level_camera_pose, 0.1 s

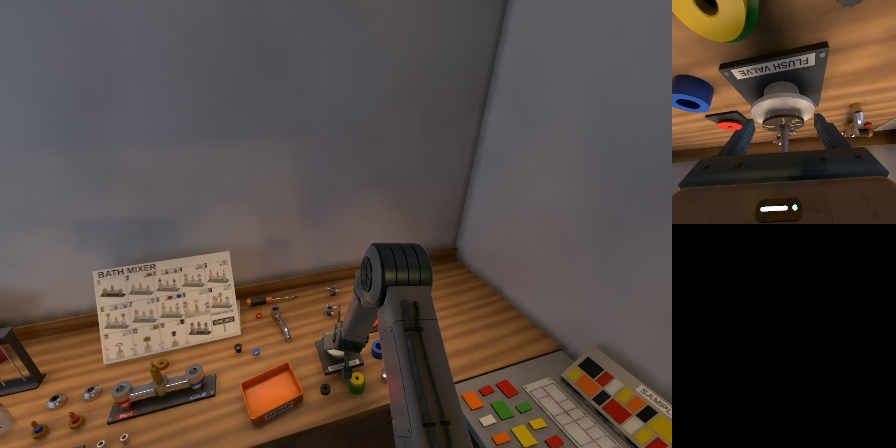R 9 768 686, -12 76 64, -98 0 -18, 85. Base. Camera 839, 0 45 89, 100 0 0
R502692421488576564402500482085 B500500500

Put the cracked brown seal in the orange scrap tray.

R502692423488576564402500482085
